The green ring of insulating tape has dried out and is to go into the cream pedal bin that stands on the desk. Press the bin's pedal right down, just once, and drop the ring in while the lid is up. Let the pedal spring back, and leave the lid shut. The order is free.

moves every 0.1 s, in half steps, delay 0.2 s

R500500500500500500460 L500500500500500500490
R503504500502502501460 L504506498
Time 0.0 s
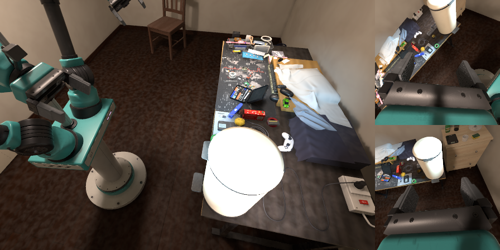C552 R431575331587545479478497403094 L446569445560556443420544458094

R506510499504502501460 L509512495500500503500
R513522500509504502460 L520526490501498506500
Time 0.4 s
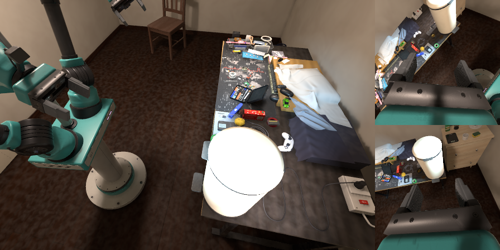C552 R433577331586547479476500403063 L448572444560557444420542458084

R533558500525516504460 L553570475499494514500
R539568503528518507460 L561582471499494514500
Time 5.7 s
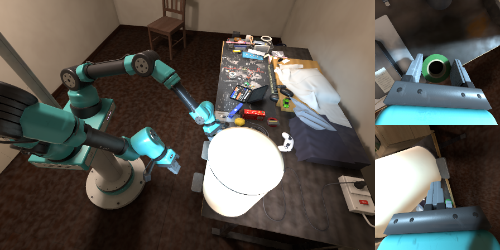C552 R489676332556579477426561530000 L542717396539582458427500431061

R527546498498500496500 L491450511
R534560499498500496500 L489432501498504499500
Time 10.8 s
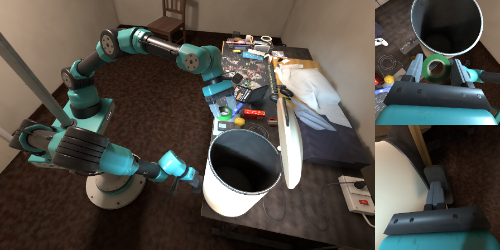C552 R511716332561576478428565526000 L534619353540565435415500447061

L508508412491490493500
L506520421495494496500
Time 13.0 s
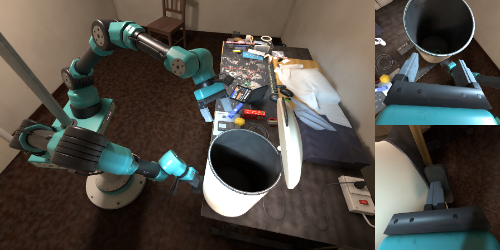C552 R511714332560577478428564526000 L525618362537572441414501448078

R500480500 L472492585505506507500
R497476500 L479494565
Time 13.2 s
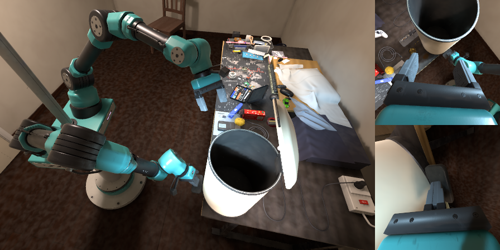C552 R511712332561577479428564525000 L521617372533575443413501451078

R492472501500500500540 L487496539502502501500
R475468503499500502540 L494498518
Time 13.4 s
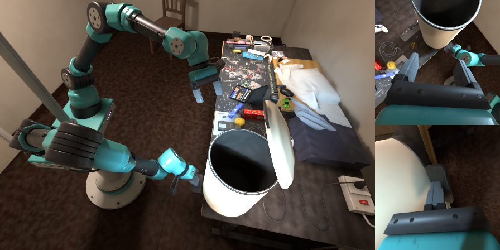C552 R511709332561577479428564525000 L519616380531576443413500452078

R457466507500500503540
R439468510502498504540
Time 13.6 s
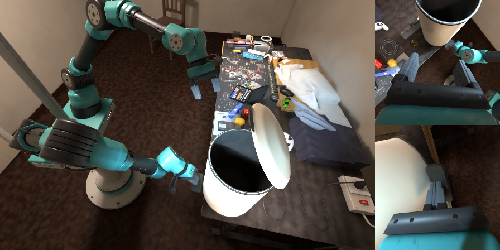C552 R509706333560577479427564525008 L518616382531576443412500452078

R426472513502496507540
R422474512502496507533 L500500500
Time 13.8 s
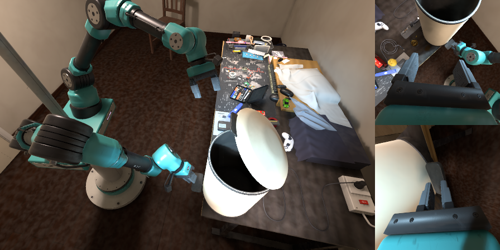C552 R502702334559578480426563525026 L518616382531576443412500452078

R423476513501496506500
R439482510500496503500
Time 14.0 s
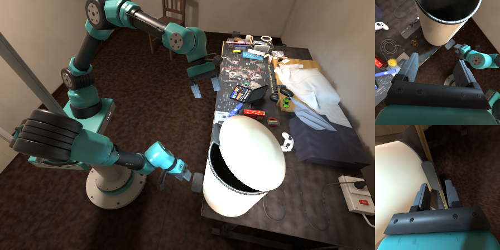C552 R494699335558579481425561524044 L518616382531576443412500452078

R459486506
R480494502
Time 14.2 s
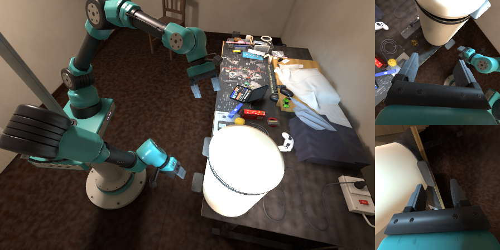C552 R487697337557580482424560523059 L518616382531576443412500452078

hold
hold
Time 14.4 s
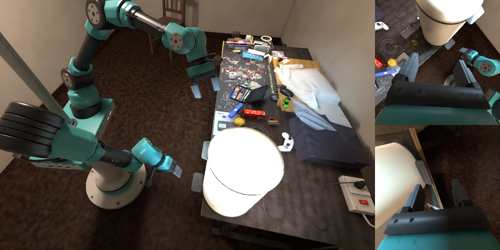C552 R484696337557580482424560523059 L518616382531576443412500452078

hold
hold
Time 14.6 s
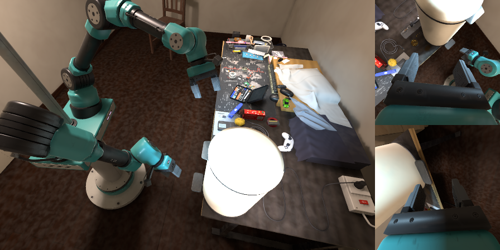C552 R484696337557580482423560523059 L518616382531576443412500452078

hold
hold
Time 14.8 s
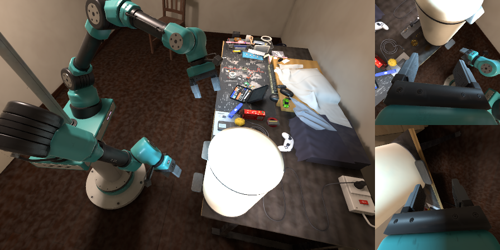C552 R484696337557580482423560523059 L518616382531576443412500452078

hold
hold
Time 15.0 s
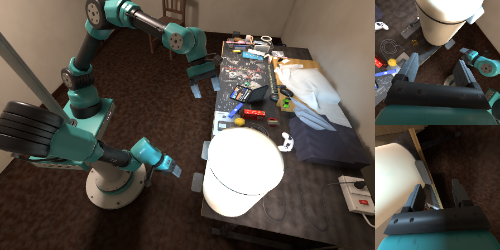C552 R484696337557580482423560523059 L518616382531576443412500452078

hold
hold
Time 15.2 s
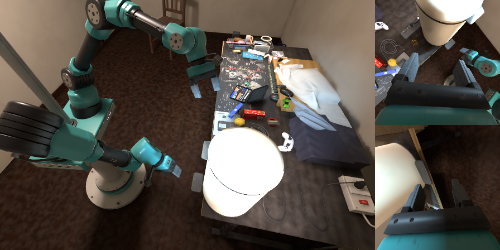C552 R484696337557580482423560523059 L518616382531576443412500452078

done
